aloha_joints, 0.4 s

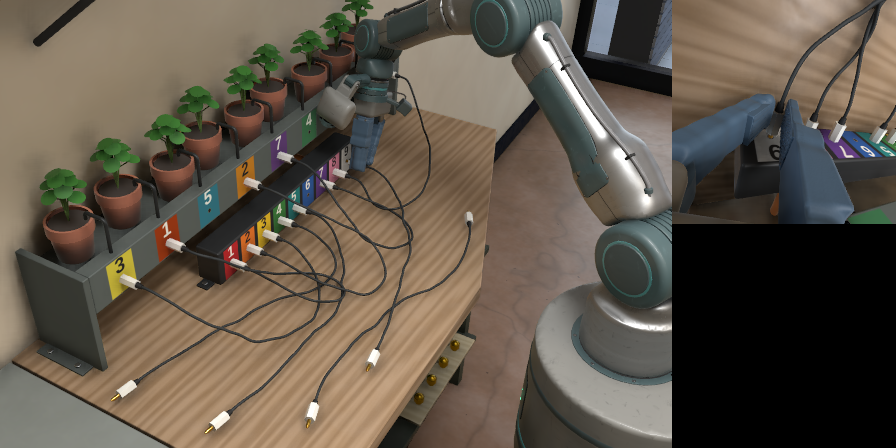R joints 27 48 73 17 69 -34, 623 -232 34, -1 31 -95, 2 95 31, 12. Torso joints 60. Base. Camera -8 1009 886, 39 -71 -58, -87 -49 1
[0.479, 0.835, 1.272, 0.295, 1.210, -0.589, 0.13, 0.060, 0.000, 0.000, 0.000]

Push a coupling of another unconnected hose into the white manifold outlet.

[0.469, 0.872, 1.203, 0.302, 1.218, -0.571, 0.00, 0.060, 0.000, 0.000, 0.000]
